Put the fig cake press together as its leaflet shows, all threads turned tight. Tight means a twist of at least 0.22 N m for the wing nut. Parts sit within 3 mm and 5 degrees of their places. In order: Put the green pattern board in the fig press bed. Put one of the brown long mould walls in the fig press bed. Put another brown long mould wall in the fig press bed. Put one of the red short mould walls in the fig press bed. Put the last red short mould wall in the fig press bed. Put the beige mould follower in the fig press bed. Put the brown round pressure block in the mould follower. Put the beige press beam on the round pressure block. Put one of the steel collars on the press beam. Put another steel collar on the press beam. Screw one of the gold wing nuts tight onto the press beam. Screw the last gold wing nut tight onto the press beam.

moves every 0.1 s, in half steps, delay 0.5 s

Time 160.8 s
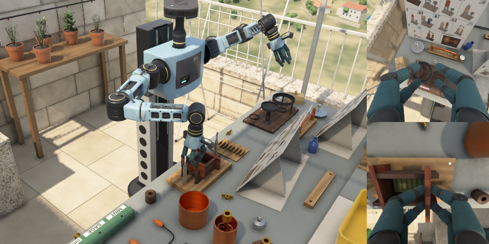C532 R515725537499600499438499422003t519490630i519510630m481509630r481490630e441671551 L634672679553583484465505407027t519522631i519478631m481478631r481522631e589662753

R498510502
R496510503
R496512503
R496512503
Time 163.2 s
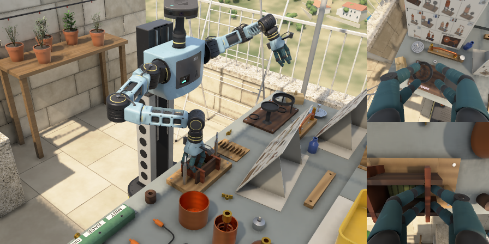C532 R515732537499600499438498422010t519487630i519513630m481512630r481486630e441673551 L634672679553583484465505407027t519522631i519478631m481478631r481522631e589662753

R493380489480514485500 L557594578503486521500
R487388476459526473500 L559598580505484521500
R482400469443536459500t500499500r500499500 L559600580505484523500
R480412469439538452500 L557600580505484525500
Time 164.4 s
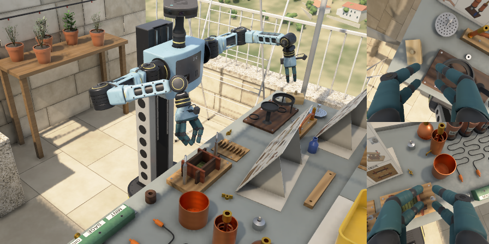C532 R512693528526584453417495445015t519484631i519516631m481516631r481484631e424666560 L658713711518598497484500401027t519522631i519478631m481478631r481522631e586667757

hold
L498498500
hold
L498502500
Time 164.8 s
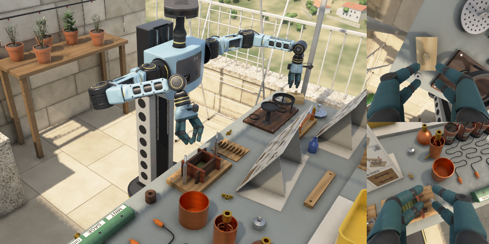C532 R512692528527583452416496445015t519484631i519516631m481516631r481484631e423666560 L665725721500600500489500401027t519522631i519478631m481478631r481522631e593668749

L502520496500502500500
L505542495
L505554495
L500554498
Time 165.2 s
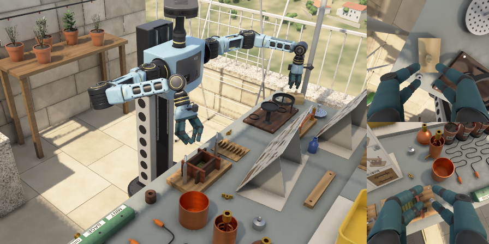C532 R512692528527584452416496445015t519484631i519516631m481516631r481484631e423666560 L665725721500600500489500401027t519522631i519478631m481478631r481522631e593668749

L498536500
hold
hold
hold
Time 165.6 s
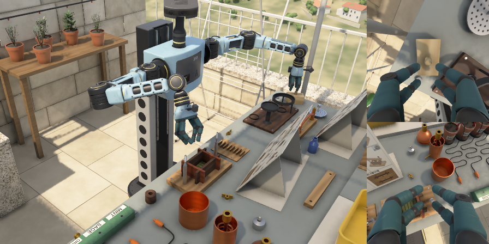C532 R512692528527584452416496445015t519484631i519516631m481516631r481484631e423666560 L666731720500600500488500401027t519522631i519478631m481478631r481522631e594669747

Lt500494500i500506500m500506500r500494500
Lt500497500i500505499m500505499r500495499
Lt500488496i500520493m500520493r500480493
Lt500495500i500505500m500505500r500495500
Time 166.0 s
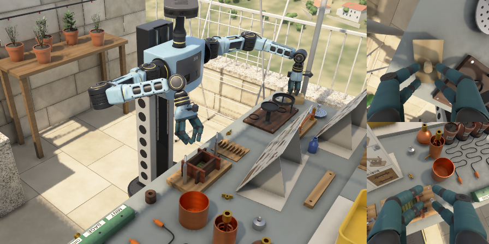C532 R512692528527584452416496445015t519484631i519516631m481516631r481484631e423666560 L666736720500600500488500401027t519522631i519478631m481478631r481522631e595670747

Li500499501m500502501r500498501
L498498500t500499500i500502500m500498501r500502501
Lt500488494i500521490m500517491r500483491
Lt500478487i500536477m500532479r500468479
L498494500t500474484i500539471m500534474r500466474
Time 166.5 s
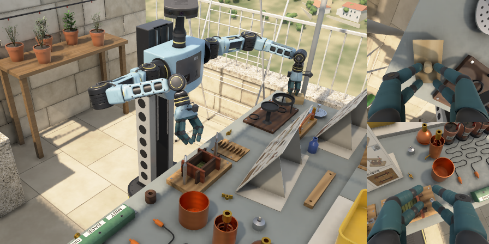C532 R512692528527584452416496445015t519484631i519516631m481516631r481484631e423666560 L666736720500600500488500401012t519515630i519487630m481491628r481509628e595670747

L498466500t500474485i500539471m500531476r500469476
L494432497500498500500
L486396486500492500500
L471372472500486500500
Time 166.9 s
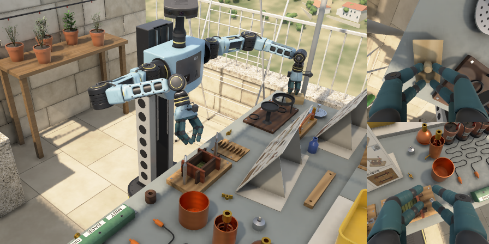C532 R512692528527584452416496445015t519484631i519516631m481516631r481484631e423666560 L666736720500600500488500401010t519514630i519487630m481494627r481506627e595670747

L451370454500482500500
L432380433500480500500
L414402417502478502500
L401424403500478502500
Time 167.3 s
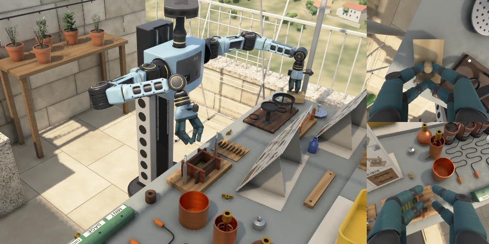C532 R512692528527584452416495445015t519484631i519516631m481516631r481484631e423666560 L666729720500600500488500401009t519513629i519488630m481495627r481505627e594669748

L394444396500476502500
L391460392500474502500
L387470391500472502500e513486479
L387474389500472502500e517482474
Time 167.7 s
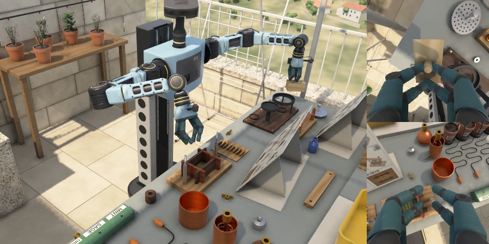C532 R512692528527584452416495445015t519484631i519516631m481516631r481484631e423666560 L655706709501600500501500400008t519512629i519488630m481495627r481505627e592666750

L387476389500472502500
L387476389500472502500
L385478389498472504500
L385478389498470504500t500475486i500540470
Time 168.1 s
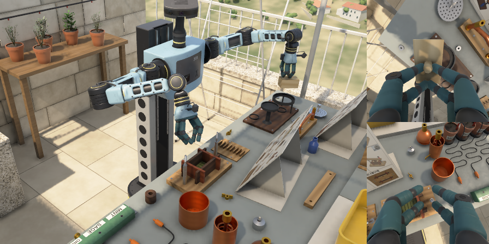C532 R512692528527584452416495445015t519484631i519516631m481516631r481484631e423666560 L640698693501600500514500401008t519512629i519488630m481495627r481505627e593665749

L385478389498470502500e533464413
L387476389500470502500
L387476389500472502500
L385476389500472502500
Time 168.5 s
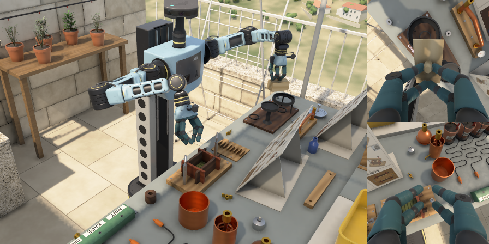C532 R512693528527584452416495445015t519484631i519516631m481516631r481484631e423666560 L621694673501600501530501405008t519512629i519488630m481495627r481505627e598661741

L385478389498472502500
L385478389498472502500
L387478391498474502500
L387478391498474502500e468456367
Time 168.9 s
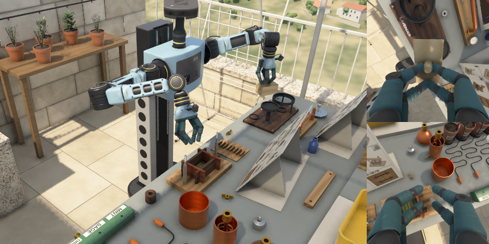C532 R512693528527584452416495445015t519484631i519516631m481516631r481484631e423666560 L601691654501600501547500412008t519513629i519488630m481495627r481505627e603654725

L387480391498476502500e454456369
L387482391498476502500
L387486391498478502500
L392494396498480500500
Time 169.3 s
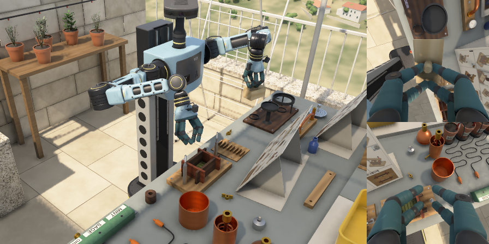C532 R512693528527584452416495445015t519484631i519516631m481516631r481484631e423666560 L582687634501600501561500421008t519513629i519488630m481495627r481505627e603647702

L410506414498486500500
L433516437498490500500
R500498504498500500500 L460516465498494502500
hold
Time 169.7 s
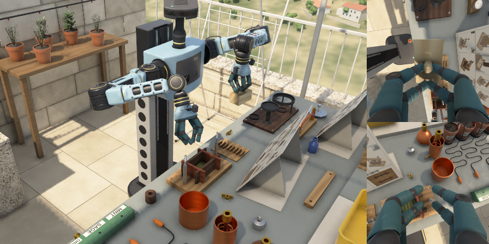C532 R512693527527584452416496445015t519484631i519516631m481516631r481484631e423666560 L563683615500600501572501430008t519513629i519488630m481495627r481505627e594640679

hold
hold
L500498504498500500500
hold
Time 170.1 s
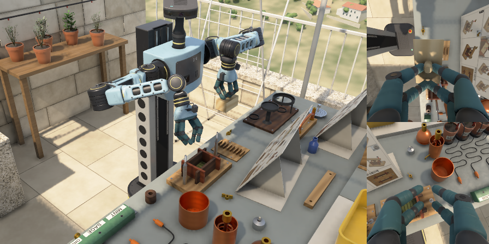C532 R512693527527584452416496445015t519484631i519516631m481516631r481484631e424666560 L548685600501600502577500436008t519513629i519488630m481495627r481505627e584640665

hold
L500498502
B501494500
Lt500476487i500540469 B504484500
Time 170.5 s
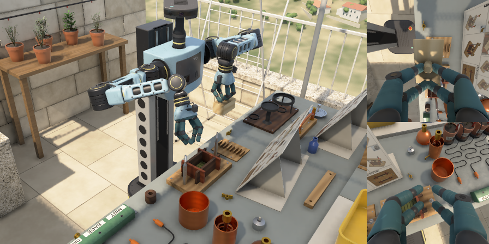C532 R512693527527583452416495445015t519484631i519516631m481516631r481484631e423666560 L547686599500600501578501437008t519513629i519488630m481495627r481505627e584640665

B507473500
B509463500
B510454500
B512448500
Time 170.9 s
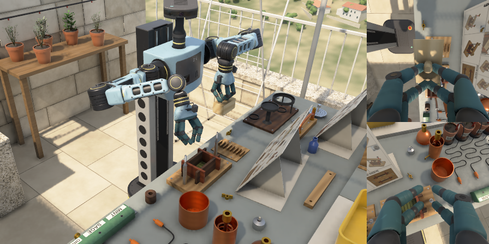C532 R512692527527583451416495445015t519484631i519516631m481516631r481484631e423666560 L547685598500600500578500437008t519513629i519488630m481495627r481505627e584640664

B513444500
B513443500
B513444500
B512448499
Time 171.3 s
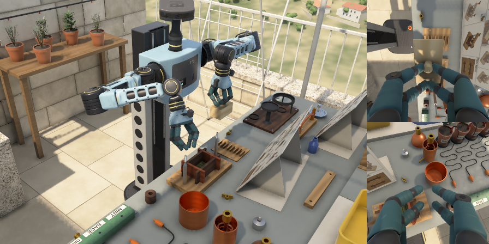C532 R505693513527583451416495445015t519484631i519516631m481516631r481484631e416666546 L540686584500600500578500437008t519513629i519488630m481495627r481505627e577640650

B511454499
B509462500
B507471500
B504481500
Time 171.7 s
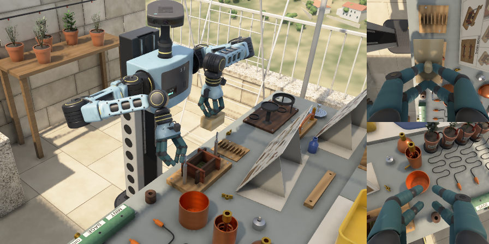C532 R494693490527583452416495445015t519484631i519516631m481516631r481484631e405666523 L529686561500600500578500437008t519513629i519488630m481495627r481505627e566640628

hold
hold
hold
hold
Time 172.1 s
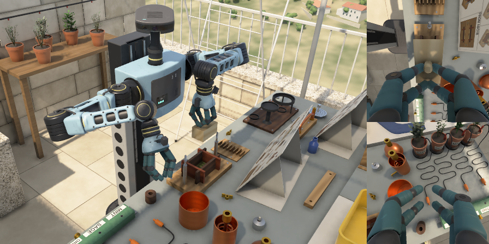C532 R485693473527583452416495446015t519484631i519516631m481516631r481484631e398666507 L521686544500600500578500437008t519513629i519488630m481495627r481505627e559640612

hold
hold
hold
hold
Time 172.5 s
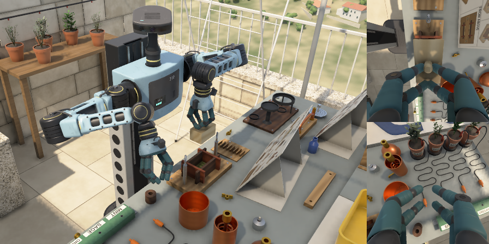C532 R486692473527583451416495445015t519484631i519516631m481516631r481484631e397666505 L521685544500600500578500437008t519513629i519488630m481495627r481505627e558640610

hold
L500498504
R500498502
Li500540468
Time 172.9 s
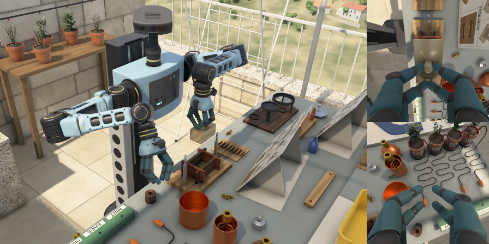C532 R485693472527583452416495446015t519484631i519516631m481516631r481484631e397666505 L520686543500600500578500437008t519513629i519488630m481495627r481505627e558640610

hold
Rt500491500i500509500m500509500r500491500 L500514504
L500544504
L500580504500500502500
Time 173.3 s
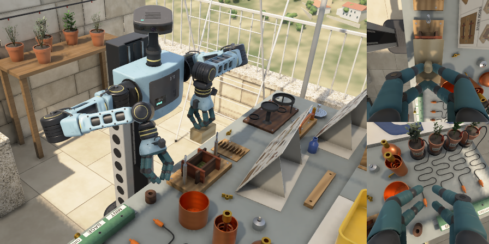C532 R485693472527583452416495446015t519484631i519516631m481516631r481484631e397666505 L520686544500600500578500437008t519513629i519488630m481495627r481505627e558640610

L501612504
Rr500499500 L501618504500500504500
L501604504
L500572504
hold
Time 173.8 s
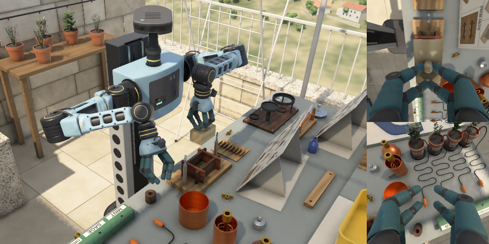C532 R485693472527583452416495446031t519476631i519523631m481523631r481476631e397666505 L520692544500600500578500437008t519513629i519488630m481495627r481505627e559643610

hold
L500500504
L500498504
hold
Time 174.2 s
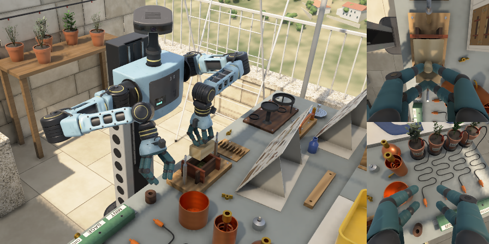C532 R485693472527583452416495446033t519475631i519524631m481525631r481475631e397666505 L521710544498600500578502437008t519513629i519488630m481495627r481505627e562651609

hold
hold
R500498504 L501498504
hold
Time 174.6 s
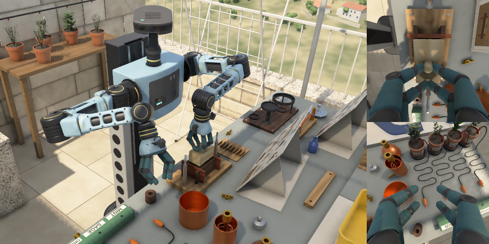C532 R485693472527583452416495446033t519475631i519524631m481525631r481475631e397666505 L521713544498600500578502437008t519513629i519488630m481495627r481505627e562652609

hold
R500498504
L500496504
hold
L500498504502500500500
L500502500504502502500
L498504498t500476488i500540467
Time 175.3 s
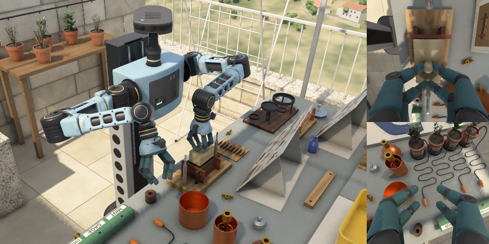C532 R485693473527583452416495446033t519475631i519524631m481525631r481475631e397666505 L521713544498600500578502437008t519513629i519488630m481495627r481505627e562652609

L498506498
L498508500
L500508502
L500508504500500500500
L500508504
L500508502
